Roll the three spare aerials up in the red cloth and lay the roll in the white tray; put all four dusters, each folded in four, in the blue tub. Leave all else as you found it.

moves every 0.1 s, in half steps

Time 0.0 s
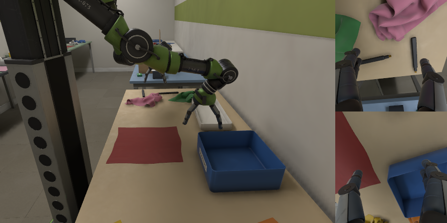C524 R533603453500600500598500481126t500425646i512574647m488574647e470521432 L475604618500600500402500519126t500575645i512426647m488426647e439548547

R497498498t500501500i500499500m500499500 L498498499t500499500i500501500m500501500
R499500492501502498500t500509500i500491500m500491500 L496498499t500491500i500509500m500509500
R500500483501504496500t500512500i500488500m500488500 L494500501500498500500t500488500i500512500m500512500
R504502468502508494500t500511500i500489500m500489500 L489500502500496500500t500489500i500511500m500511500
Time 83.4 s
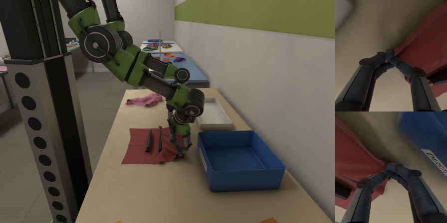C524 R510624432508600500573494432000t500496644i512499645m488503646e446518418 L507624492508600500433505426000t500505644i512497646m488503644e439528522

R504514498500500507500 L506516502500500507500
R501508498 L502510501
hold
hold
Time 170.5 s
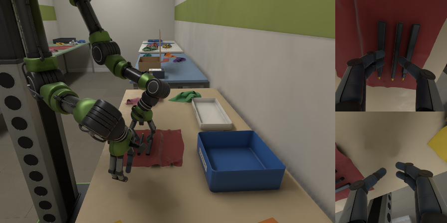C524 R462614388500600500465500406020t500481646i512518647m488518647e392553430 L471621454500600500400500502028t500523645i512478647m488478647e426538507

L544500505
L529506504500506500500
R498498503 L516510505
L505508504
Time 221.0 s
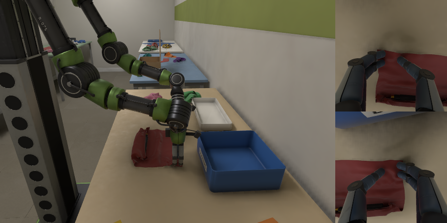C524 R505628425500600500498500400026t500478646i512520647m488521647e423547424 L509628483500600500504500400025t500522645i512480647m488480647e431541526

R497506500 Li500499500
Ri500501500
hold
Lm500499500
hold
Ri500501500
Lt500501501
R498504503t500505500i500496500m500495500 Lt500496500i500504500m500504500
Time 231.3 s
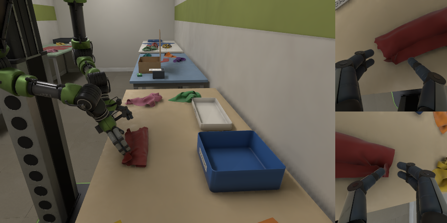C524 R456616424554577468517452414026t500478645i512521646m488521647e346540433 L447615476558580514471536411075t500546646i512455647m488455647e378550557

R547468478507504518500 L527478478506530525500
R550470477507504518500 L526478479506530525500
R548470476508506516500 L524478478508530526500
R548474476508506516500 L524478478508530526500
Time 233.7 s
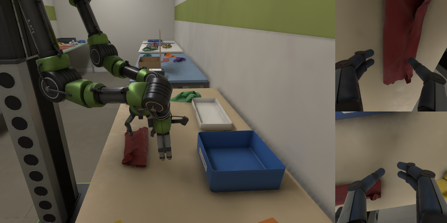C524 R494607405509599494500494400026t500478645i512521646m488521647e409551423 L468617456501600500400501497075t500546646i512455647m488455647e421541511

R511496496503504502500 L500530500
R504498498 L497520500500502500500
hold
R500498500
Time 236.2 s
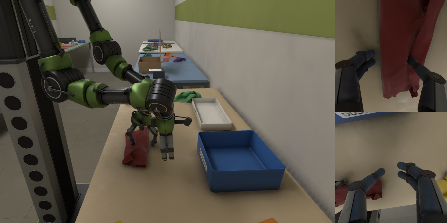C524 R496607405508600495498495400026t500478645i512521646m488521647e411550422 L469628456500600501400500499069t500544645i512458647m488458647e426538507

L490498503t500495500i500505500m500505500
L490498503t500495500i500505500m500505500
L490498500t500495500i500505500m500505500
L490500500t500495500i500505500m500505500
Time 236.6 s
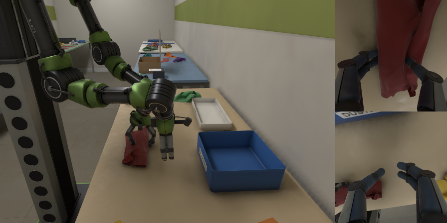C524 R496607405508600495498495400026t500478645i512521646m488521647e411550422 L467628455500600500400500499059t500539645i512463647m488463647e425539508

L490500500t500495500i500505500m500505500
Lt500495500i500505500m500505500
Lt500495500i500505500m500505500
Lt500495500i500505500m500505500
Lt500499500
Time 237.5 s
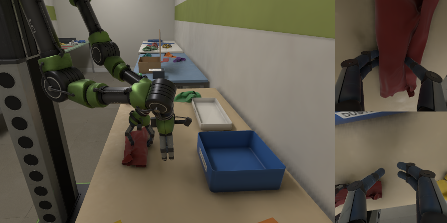C524 R496607405508600495498495400026t500478645i512521646m488521647e411550422 L467628455500600500400500499054t500538646i512467647m488467647e424539508

Li500506499
Li500506499
Lt500499500m500506499
Lt500500501i500505500
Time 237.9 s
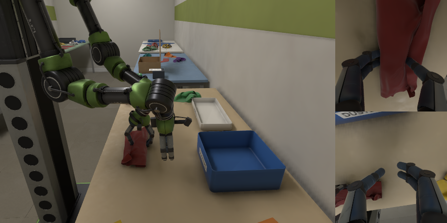C524 R496607405508600495498495400026t500478645i512521646m488521647e411550422 L467628456500600501400500499054t500541645i512470647m488470647e424539508

Li500506500m500506500
hold
Lt500500499i500506500m500506500
Li500506499m500507499
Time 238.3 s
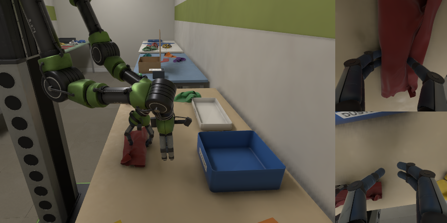C524 R496607405508600495498495400026t500478645i512521646m488521647e411550422 L467628456500600501400500499054t500544645i512473647m488473647e424539508

Lt500500499i500507499m500507499
Lt500499500i500507499m500507499
Lt500499500
Li500506500m500506500
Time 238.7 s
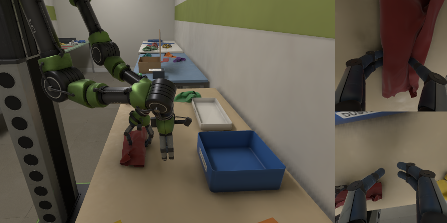C524 R496607405508600495498495400026t500478645i512521646m488521647e411550422 L467628456500600501400500499054t500547645i512476647m488476647e424539508

Lt500499501i500506500m500506500
Li500506499m500507499
Lt500499501i500508499m500508499
Lt500499500m500508499
Lt500500499i500507499m500504499
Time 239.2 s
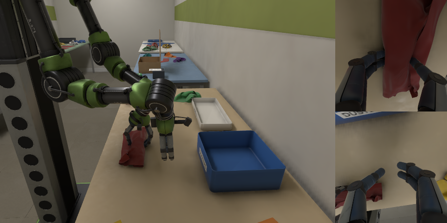C524 R496607405508600495498495400026t500478645i512521646m488521647e411550422 L467628455500600501400500499054t500551646i512480648m488480648e424539508

Lt500499500i500507499m500502499
Lt500499500i500507499
Li500502499m500502499
Lt500494501i500505498m500505499
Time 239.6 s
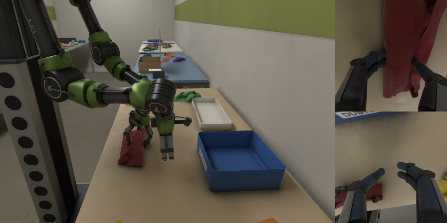C524 R496607405508600495498495400026t500478645i512521646m488521647e411550422 L467628456500600501400500499055t500553645i512482648m488481647e424539508

Lt500489501i500507497m500507498
Lt500484500i500511496m500511496
Lt500476498i500516494m500516494
Lt500474498i500518493m500518493
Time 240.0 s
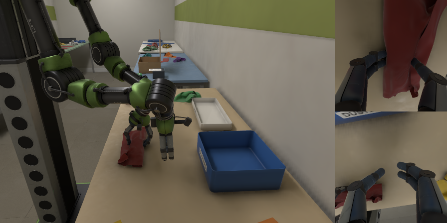C524 R496607405508600495498495400026t500478645i512521646m488521647e411550422 L467628455500600500400500499051t500551645i512482647m488483646e424539508

Lt500477498m500516494
Lt500480499i500516495m500515495
Lt500483500i500513496m500513496
Lt500486500i500512496m500511496
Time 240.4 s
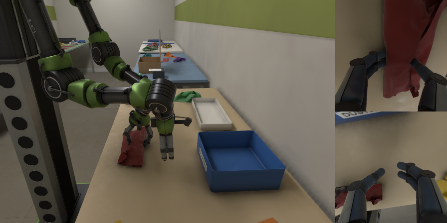C524 R496607405508600495498495400026t500478645i512521646m488521647e411550422 L467628455500600500400500499051t500550645i512482647m488482647e424539508

Lt500488500i500511497m500510497
Lt500489500i500510497m500509497
hold
Lt500489500i500509497
hold
Lt500490500
hold
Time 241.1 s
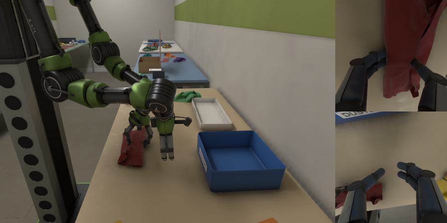C524 R496607405508600495498495400026t500478645i512521646m488521647e411550422 L467628455500600500400500499051t500551645i512482647m488482647e424539508

hold
Lt500489500
Lt500488500i500509497
L496498502
L496496502
L496490502
L499484502
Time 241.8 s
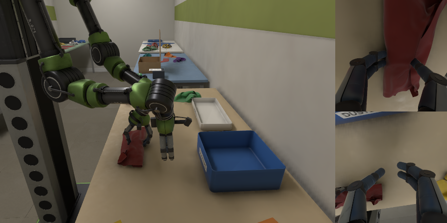C524 R496607405508600495498495400026t500478645i512521646m488521647e411550422 L466627456500600500400500499051t500550645i512483647m488482647e423540509

L499478502
L499472502498500499500
L500468503500500497500t500490501i500508498m500508498
L503464502499500494500
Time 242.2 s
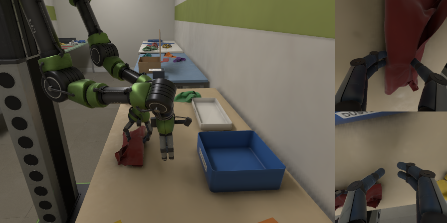C524 R496607405508600495498495400026t500478645i512521646m488521647e411550422 L467623456501600500400501499051t500550645i512483647m488482647e422541510

L506464502500500490500
L507464500498500489500t500490500
L509466502500500487500t500489500m500509497
L509464502500500487500t500488500i500509497
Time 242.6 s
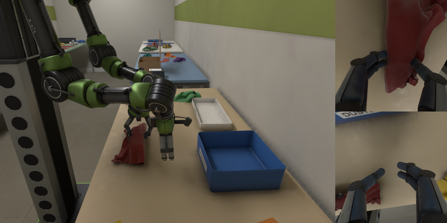C524 R496607405508600495498495400026t500478645i512521646m488521647e411550422 L468617456507600500400507499050t500550645i512483647m488483647e419543512

L509464502500500487500
L510466503500500487500i500508497
L515468504501500488500
L519468502501500488500
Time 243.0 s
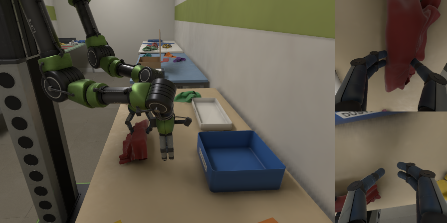C524 R496607405508600495498495400026t500478645i512521646m488521647e411550422 L471612456514599500401514499050t500550645i512484647m488483647e417544514

L520470503500500490500
L520474503499500492500
L518478503500500493500
L516480502
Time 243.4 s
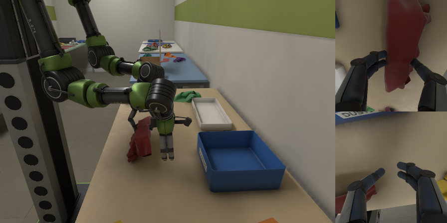C524 R496607405508600495498495400026t500478645i512521646m488521647e411550422 L474608456519598500402519499050t500550645i512484647m488483647e417544514

L512484501501500496500
L509486502
L506490502500500497500
hold
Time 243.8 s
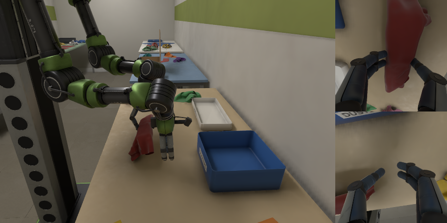C524 R496607405508600495498495400026t500478645i512521646m488521647e411550422 L476606456520598500402520499050t500550645i512484647m488483647e417544513

hold
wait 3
R496496499 L502494504500500497500
R492492497501502498500 L507490510499500492500
R489488494502504497500 L515484516500500487500
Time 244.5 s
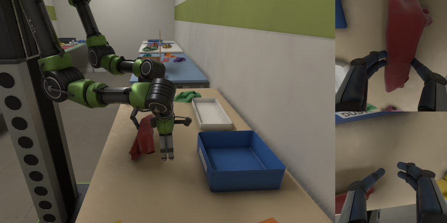C524 R496606404508600495498495400026t500478645i512521646m488521647e411550422 L477605456522598500402522499050t500550645i512484647m488483647e417544514

R485486494502506497500 L522478521500500483500
R482484491501508496500 L531470526500500477500
R478480489501510496500 L536466532500500473500
R476478485502510494500 L544462541500500467500
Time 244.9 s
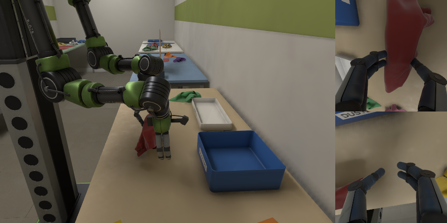C524 R493604403510599496494496400026t500478645i512521646m488521647e408551423 L482601460533594500406533499050t500550645i512484647m488483647e415545517

R476474482502512494500 L550460550501500466500
R473474482503512492500 L554466561500500470500
R470474483503512492500 L556472572501500476500
R469476484502512494500 L559480582501500478500
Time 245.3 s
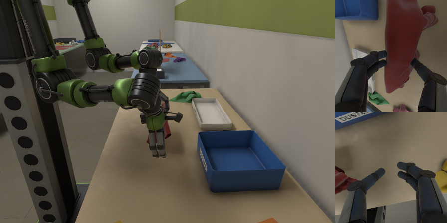C524 R490600400514599497487499401026t500478645i512521646m488521647e403552424 L491595469549587500413549499050t500550645i512484647m488483647e412548522

R466478485502512494500 L558484586502500481500
R464480488501512496500 L557486588500500483500
R462484491501512498500 L558486586501500486500
R459486494501512498500 L558488586500500490500
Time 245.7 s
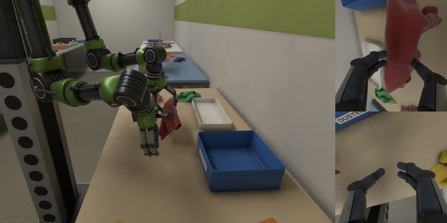C524 R484597397516599497480500402026t500478645i512521646m488521647e398552426 L501593483557582500418557500050t500550645i512484647m488483647e410549527

R458490496500510500500 L561490586501500496500
R457492497502510501500 L565494584500500500500
R458494499502510501500 L565496584501500506500
R458494499502510501500 L565498584501500508500
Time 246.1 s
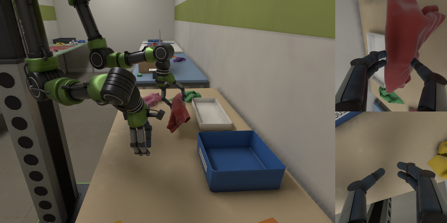C524 R477596396516599497474501403026t500478645i512521646m488521647e393553429 L512592497557582500418557500050t500550645i512484647m488483647e415548529

R457494500502508501500 L566496582501500508500
R456494499502508501500 L567498581500500513500
R457494500502508501500 L569500577499500514500
R460494500502508501500 L567500571500500517500
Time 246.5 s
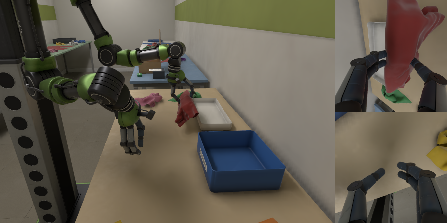C524 R471595396515599497470502405026t500478645i512521646m488521647e389552433 L524592510552586500414552500050t500550645i512484647m488483647e426544531

R464494501502508501500 L561500561500500520500
R468496499 L554500551500500520500
R474496498500506503500 L547500541501500518500
R478498499 L534500531502498514500
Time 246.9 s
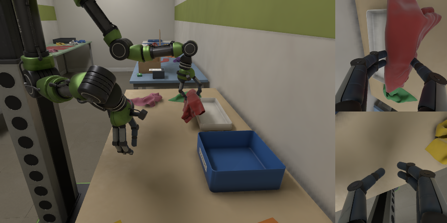C524 R466594396514599497466502406026t500478645i512521646m488521647e386552436 L533593519542591500409542500050t500550645i512484647m488483647e440536532

R483498500 L525498524500500510500
R490498500500502500500 L514498515
R494498501 L505498506500500503500
L500498503
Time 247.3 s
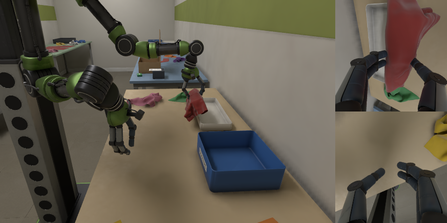C524 R464594396514599497465502406026t500478645i512521646m488521647e385552437 L537593522538593500407538500050t500550645i512484647m488483647e446532533

hold
hold
hold
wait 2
B502501500
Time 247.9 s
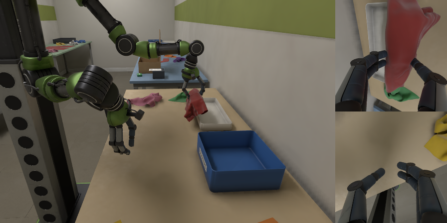C524 R464594396514599497465502407026t500478645i512521646m488521647e385552437 L537593522538593500407538500050t500550645i512484647m488483647e446532533

B504501500
B505502500
B506502500
B507503500
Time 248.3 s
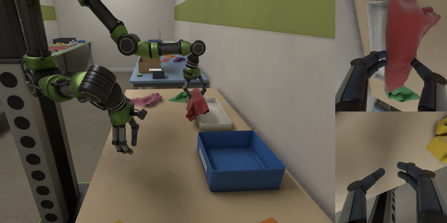C524 R466594397514599497465502407026t500478645i512521646m488521647e387552437 L539593523538593500407538500050t500550645i512484647m488483647e448532533

B508503500
B509503500
B509503500
B509503500
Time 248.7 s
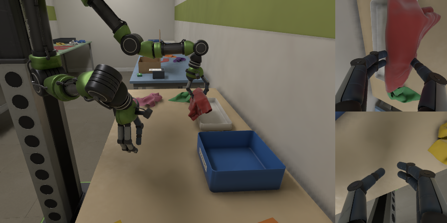C524 R470594398514599497465502407026t500478645i512521646m488521647e390552439 L543593524538593500407538500050t500550645i512484647m488483647e452532535

B510503500
B510503500
B509504500
B509504500
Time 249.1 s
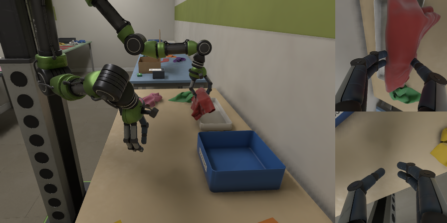C524 R474594400514599497465502407026t500478645i512521646m488521647e394552441 L547593526538593500407538500050t500550645i512484647m488483647e456532537

B509503500
B508502500
B506502500
B505502499
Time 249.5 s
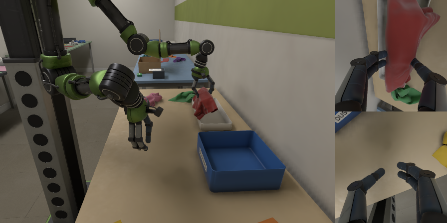C524 R477594401514599497465502407026t500478645i512521646m488521647e398552442 L550593527538593500407538500050t500550645i512484647m488483647e459532538

B504502499
B503501500
hold
hold
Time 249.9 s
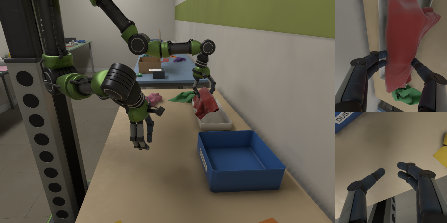C524 R478594402514599497465502407026t500478645i512521646m488521647e399552442 L551593527538593500407538500050t500550645i512484647m488483647e460532538

B501501500
B503501500
B505501500
B506502500
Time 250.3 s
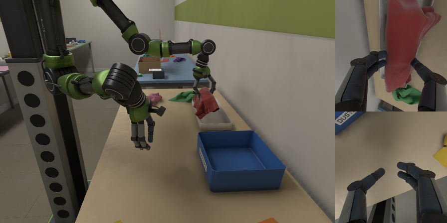C524 R479594402514599497465502407026t500478645i512521646m488521647e400552443 L552593528538593500407538500050t500550645i512484647m488483647e462532539

B506503500
B507503500
B508503500
B509503500
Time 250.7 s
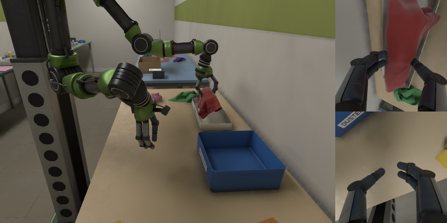C524 R483594404514599497465502407026t500478645i512521646m488521647e403552444 L556593529538593500407538500050t500550645i512484647m488483647e465532540

B509503500
B510503500
B510503500
B510503500
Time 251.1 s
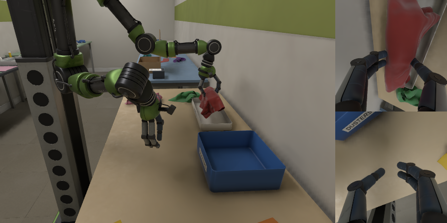C524 R487594405514599497465502407026t500478645i512521646m488521647e407552446 L560593531538593500407538500050t500550645i512484647m488483647e469532542

B509504500
B509504500
B508503500
B507502500
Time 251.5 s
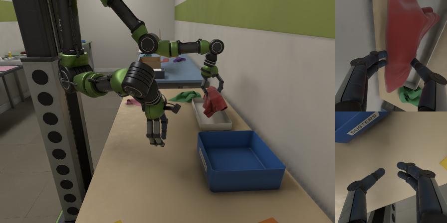C524 R491594407514599497465502407026t500478645i512521646m488521647e411552447 L564593533538593500407538500050t500550645i512484647m488483647e473532543

B506502500
B505502499
R497498500 B504501499
hold
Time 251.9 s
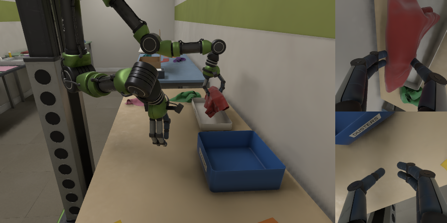C524 R492594407514599497464502407026t500478645i512521646m488521647e413552448 L566593533538593500407538500050t500550645i512484647m488483647e475532544

B501500501
B501501501
B502501500
B503501499
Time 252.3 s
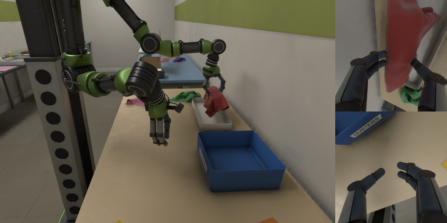C524 R493594408514599497464502407026t500478645i512521646m488521647e414552449 L566593533538593500407538500050t500550645i512484647m488483647e475532544

B505502500
B507502500
B508502500
B508503500
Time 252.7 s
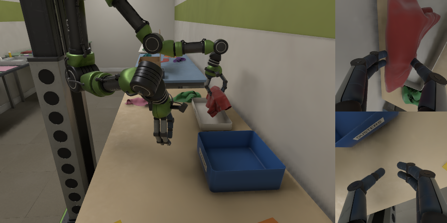C524 R496594409514599497464502407026t500478645i512521646m488521647e417552449 L569593534538593500407538500050t500550645i512484647m488483647e478532545

B508504500
B509503500
B510503500
B510503500
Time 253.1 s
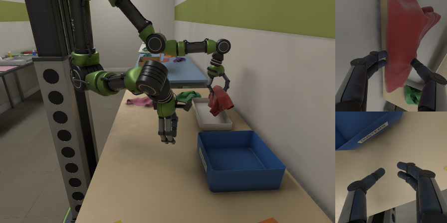C524 R500594410514599497464502407026t500478645i512521646m488521647e420552451 L573593536538593500407538500050t500550645i512484647m488483647e482532547

B509504500
B509503500
B508503500
B507503500
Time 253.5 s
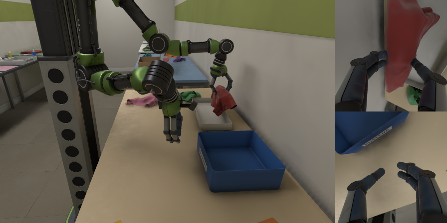C524 R504594412514599497464502407026t500478645i512521646m488521647e424552453 L577593538538593500407538500050t500550645i512484647m488483647e486532548

B506502500
B505501500
B504501500
hold
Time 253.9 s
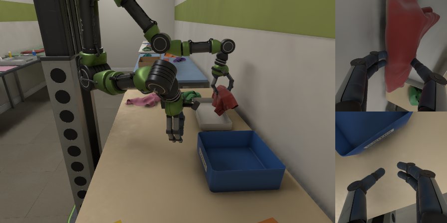C524 R506594413514599497464502407026t500478645i512521646m488521647e426552453 L579593538538593500407538500050t500550645i512484647m488483647e488532549

hold
hold
hold
hold
